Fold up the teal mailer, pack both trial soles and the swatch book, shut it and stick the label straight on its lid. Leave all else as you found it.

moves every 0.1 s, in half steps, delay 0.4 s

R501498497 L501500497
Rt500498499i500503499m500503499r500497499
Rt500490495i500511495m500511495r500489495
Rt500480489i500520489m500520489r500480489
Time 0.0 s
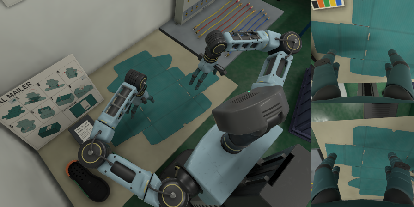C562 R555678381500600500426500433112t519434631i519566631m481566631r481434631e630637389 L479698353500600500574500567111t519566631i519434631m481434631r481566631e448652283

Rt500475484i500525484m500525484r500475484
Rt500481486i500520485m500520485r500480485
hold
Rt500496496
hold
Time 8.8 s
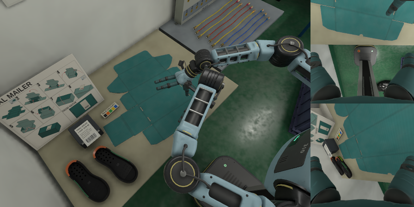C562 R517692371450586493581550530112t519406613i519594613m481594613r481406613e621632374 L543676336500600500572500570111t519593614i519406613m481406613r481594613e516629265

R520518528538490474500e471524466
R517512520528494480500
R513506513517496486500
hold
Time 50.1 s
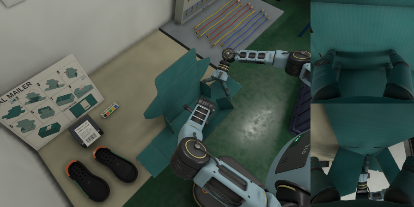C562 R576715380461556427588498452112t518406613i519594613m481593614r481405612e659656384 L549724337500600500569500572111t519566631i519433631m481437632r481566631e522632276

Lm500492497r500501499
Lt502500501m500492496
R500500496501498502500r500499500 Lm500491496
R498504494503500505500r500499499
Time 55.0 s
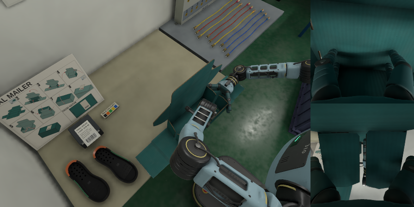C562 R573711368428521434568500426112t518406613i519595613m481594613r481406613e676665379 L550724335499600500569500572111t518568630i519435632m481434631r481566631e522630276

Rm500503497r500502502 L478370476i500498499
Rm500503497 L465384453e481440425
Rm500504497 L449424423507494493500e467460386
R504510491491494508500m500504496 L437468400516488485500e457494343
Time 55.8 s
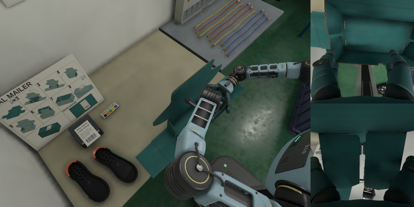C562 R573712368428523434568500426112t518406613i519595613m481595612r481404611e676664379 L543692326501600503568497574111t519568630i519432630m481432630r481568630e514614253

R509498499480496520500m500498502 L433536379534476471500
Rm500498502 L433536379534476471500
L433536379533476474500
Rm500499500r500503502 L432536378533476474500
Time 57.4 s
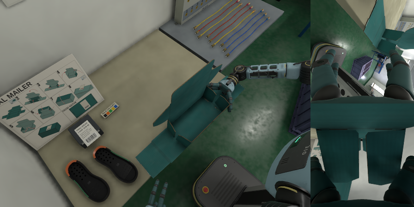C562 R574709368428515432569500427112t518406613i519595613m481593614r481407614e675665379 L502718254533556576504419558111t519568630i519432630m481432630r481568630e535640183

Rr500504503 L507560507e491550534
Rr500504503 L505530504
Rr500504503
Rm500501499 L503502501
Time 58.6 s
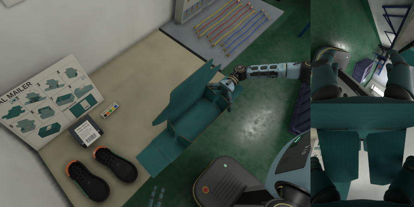C562 R574709368428515432568500427112t518406613i519595613m481595612r481408615e676665379 L501748252531556577503418558111t519568630i519432630m481432630r481568630e519650206

Rm500498502
hold
hold
R504510495m500497502r500497497 L496498524500502500500
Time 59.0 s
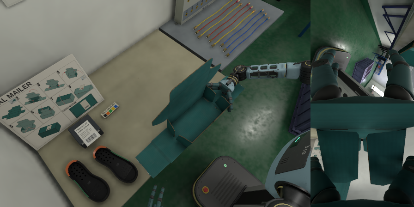C562 R574709368428515432568500427112t518406613i519595613m481595612r481407614e676665379 L500748253531556577503418558111t519568630i519432630m481432630r481568630e519650206

R504508495487496513500 L494498546
R505506497485496514500m500497502r500497497 L491498565500504500500e496510517
R505506497485498514500 L494498568e497512514
Rm500502499 L495494548
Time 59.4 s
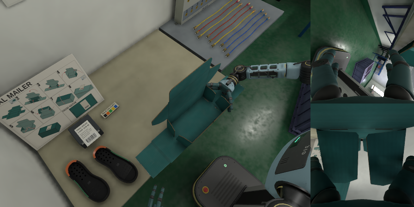C562 R574709368428515432569500427112t518406613i519595613m481595612r481406613e676665379 L500748253531556577503418558111t519568630i519432630m481432630r481568630e519650206

Rm500503498r500499499 L498486527
R502510496487498513500m500503498 L499478510
Rm500501499r500501500 L501472502
L503464501
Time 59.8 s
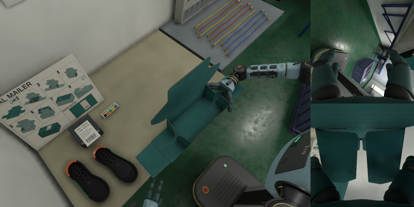C562 R575709368428514431569500428112t518406613i519595613m481591616r481404611e675665379 L499748262533556576504418558111t519568630i519432630m481432630r481568630e519651208

R502510496r500502501 L502454503t500498501m500501501
Rm500499500 L506434506t500499500i500501501m500501500r500498501
L509414511t500496500i500504501m500504500r500496501
Rr500497497 L516398518t500497500m500504500
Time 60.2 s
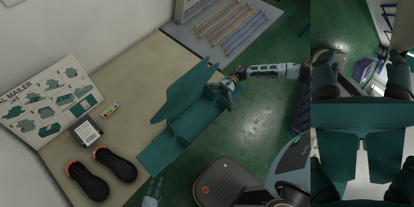C562 R575709368428513432569500428112t518406613i519595613m481595612r481405612e675665379 L499744264533556576504418558111t519568630i519432630m481432630r481568630e519650207

Rr500496496 L523390525t500495500i500504501m500505500r500495501
L530390533t500498500i500504501m500504501r500495501
Rm500503497r500496496 L537392540t500494502i500509503m500509503r500490503
L543398546t500491502i500516503m500515503r500484503
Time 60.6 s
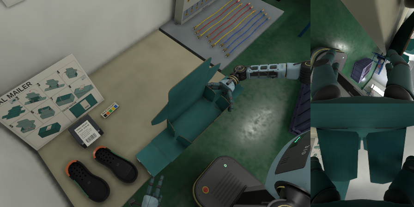C562 R575708369428513432568500427112t518406613i519595613m481593614r481408615e676665379 L500731265532556576504419558111t519564631i519435631m481435631r481565630e523641197

Rm500504496 L549402552t500493501i500512502m500511502r500488502
Rm500504496r500497497 L555410557t500493501i500512502m500512502r500488502
Rm500505495 L561416563t500497500i500505500m500505500r500495500
L567426569t500495500i500508500m500508500r500492500
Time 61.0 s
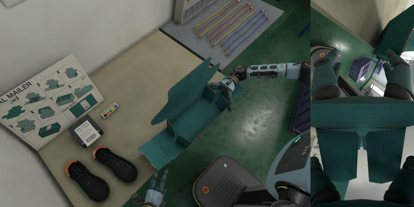C562 R575708368428513432569500427112t518406613i519595613m481592615r481406613e675665379 L505715270532556576504419558102t519559632i519440632m481441632r481559632e529637189

L572432573t500499499i500502499m500502499r500498499
Rm500504495r500500499 L576440575t500496499i500506499m500506499r500494499
Rr500501500 L577448577t500498499i500502499m500502499r500498499
Rm500505495r500501500 L577458577t500494500i500508499m500508499r500492499
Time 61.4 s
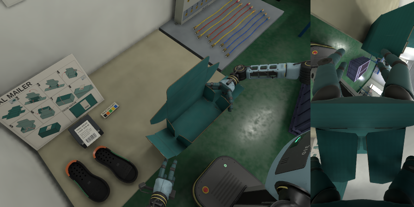C562 R575709368428513432569500428112t518406613i519595613m481593614r481403611e675665379 L515699281532556576504419558079t519549633i519454634m481454634r481546634e535633183

L574468576t500495499i500505498m500505498r500495498
Rm500507493r500497497 L564478563t500492499i500509498m500509498r500491498
L550486549t500489498i500512497m500512497r500488497
Rm500501499r500496496 L530492528t500503499i500494499m500493499r500507499
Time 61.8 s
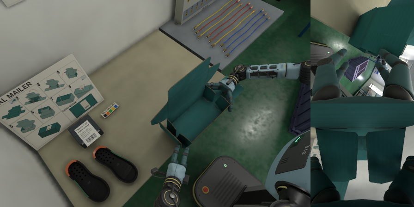C562 R575708368428513432569500428112t518406613i519595613m481592615r481407614e675665379 L527690293532556576505419558069t519544632i519459633m481459633r481541633e534632184

L514496515t500507500
Rr500497497 Lt500511500
Lt500507500
Lm500498500r500502500
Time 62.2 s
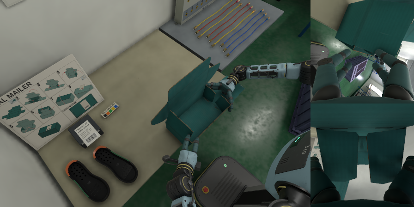C562 R575709368428513432569500427112t518406613i519595613m481595612r481406613e676665379 L536687302533556576504418558051t519535631i519468631m481468631r481532631e530633188

Lt499502500
R504510495m500499500
Rr500499499 Lt499500500
L502502503
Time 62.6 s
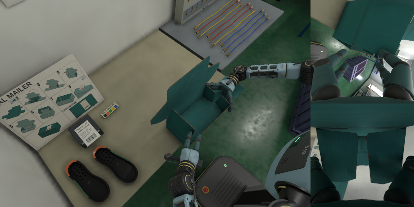C562 R575709368428513432569500427112t518406613i519595613m481595612r481404612e676665379 L537687302533555576504418558071t519546631i519458631m481457631r481543631e530633188

Rr500500499 Lt500499500
Rm500504497r500501501 Lt500498500
Rm500505496r500501501
Rm500505496 Lt501498500
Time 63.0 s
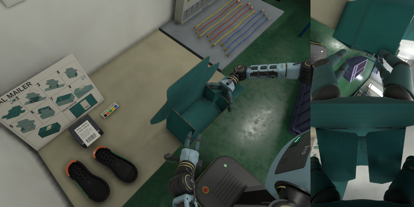C562 R575709368428513431569500428112t518406613i519595613m481591615r481403611e675665379 L537687302533555577504418557072t518546631i519457631m481457631r481543631e529633188

Lt501498500
Rm500499501r500502501 Lt501498500
Rm500498502 Lt500498500
Rr500502501
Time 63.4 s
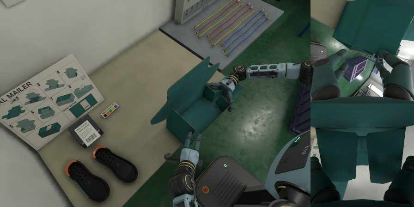C562 R575709368428513432569500428112t518406613i519595613m481596612r481404611e675665379 L537687302533555577504418557071t518545631i519457631m481457631r481543631e529633188

Rm500498502
Rm500498502
Rm500497502r500498498 L498502501t500499500i500501500m500501500r500499500
Rr500497497 L487502491500502500500t500495500i500506500m500507500r500493500
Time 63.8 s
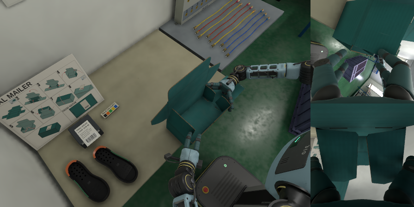C562 R575708368428513432569500427112t518406613i519595613m481596611r481407614e676665379 L537687302533555577504418557069t519543631i519457631m481457631r481543631e529633188

Rr500496497 L473502477501504502500t500492500i500512500m500512500r500488500
Rr500497497e485520491 L450506458504508502500t500489500i500516499m500516499r500484499e520500480
Rr500498498 L431512444507512503500i500512499m500512499r500488499e520502480
R502512496489498512500m500502498 L418524434508514502500t500489499i500514498m500514498r500486498e513504487
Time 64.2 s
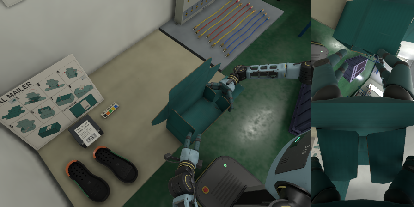C562 R575708369428512432569500427112t518406613i519595613m481593614r481407614e676665379 L536687302533555576504418557066t519541631i519458631m481458631r481542631e529633188

Rm500503497r500502502 L411534431509516504500t500491499e503504498
Rr500503503 L411546431509516504500t500489498i500512497m500512497r500488497e494508509
Rm500504497r500504504 L413558434509516504500t500502501i500498502m500497502r500503502
R502510496m500504496r500505504 L418570438509516504500t500502501i500495502m500495502r500505502
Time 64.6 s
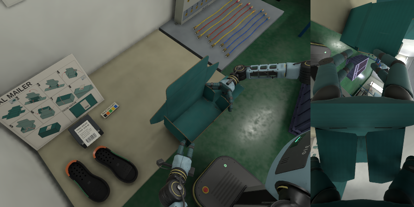C562 R575708368429513431569500428112t518406613i519595613m481591615r481402609e675665379 L527689293537554576509417555040t519530631i519473630m481474630r481526630e533633185

Rm500503497 L426582443508516505500t500502501i500496502m500495502r500505502
Rr500504503 L436590451508516505500t500496500i500504500m500504500r500496500
L447592458506514506500i500504500m500504500r500496500
Rm500499501 L462582470505510504500t500496500i500504500m500504500
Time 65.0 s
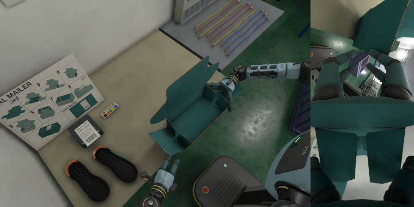C562 R575709368428513431569500428112t518406613i519595613m481595613r481403611e675665379 L514696283542550576514414549027t519524630i519480630m481480630r481520629e532634186

Rm500498501 L475564480502506503500t500496501i500503501m500504501r500496501
Rm500497502r500499499 L486540490t500496500i500502500
Rr500498498 L495518496499502503500t500498499i500504499m500503499r500497499
Lt500494498i500510497m500510497r500491497
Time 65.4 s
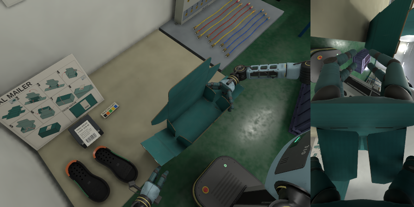C562 R575708369428513432568500427112t518406613i519595613m481597610r481408615e676665379 L503710275548547574520412543025t519522631i519480631m481480631r481520630e525638194

Rr500498498 Lt500499500i500501500m500501500r500499500
Rm500503497r500498498 Lt500500501i500498501m500498501r500501501
Rr500498498
Rm500504496r500498498 L498494511500502500500
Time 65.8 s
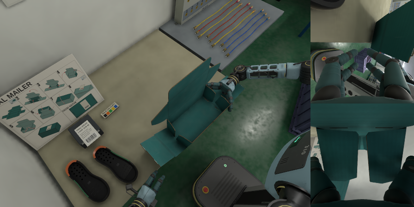C562 R575708368428512432569500427112t518406613i519595613m481592615r481407614e676665379 L500717272549547574522412541016t519517630i519485630m481484630r481516630e521641199

Rm500504496 L492486524504506502500m500499500e485498521
Rm500505496 L482474547506514506500r500501500e477502538
Rm500505495 L472464568510522508500
Rm500504496 L466464576510524508500
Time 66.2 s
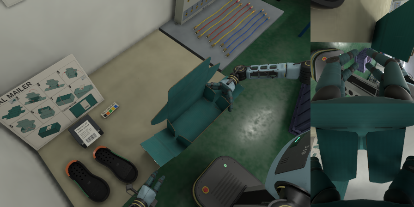C562 R575708368428513432569500428112t518406613i519595613m481592615r481406613e676665379 L500717273549547574522412542017t519517631i519483631m481483631r481516631e521641199

Rm500499500 L467470571509520506500
Rm500497502 L477476553506514506500t500503500i500497500m500497500r500503500
Rm500497503 L494476535502508506500
L509468525495504508500t500505500i500495500m500495500r500505500
